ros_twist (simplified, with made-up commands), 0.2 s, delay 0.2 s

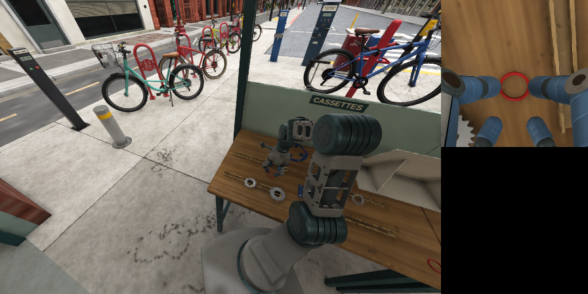R 434 -243 58, 0 0 -100, -4 -100 0, 46, tips 0 -33 158, 33 0 157, 0 33 157, -32 0 157. Base. Head -12 45. Camera 19 146 719, 69 -15 -71, -21 -98 0

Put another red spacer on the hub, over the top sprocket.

twist: {linear: {x: 0.001, y: 0.000, z: -0.067}, angular: {x: 0.00, y: 0.00, z: 0.00}}
gripper: {position: 0.047}
thumb: {thumb_x: 0.000, thumb_y: 0.000, thumb_z: 0.000}
index: {index_x: 0.000, index_y: 0.000, index_z: 0.000}
middle: {middle_x: 0.000, middle_y: 0.000, middle_z: 0.000}
ring: {ring_x: 0.000, ring_y: 0.000, ring_z: 0.000}
cmd_vel: {linear: {x: 0.000, y: 0.000}, angular: {z: 0.00}}
head: {pan: 0.00, tilt: 0.00}
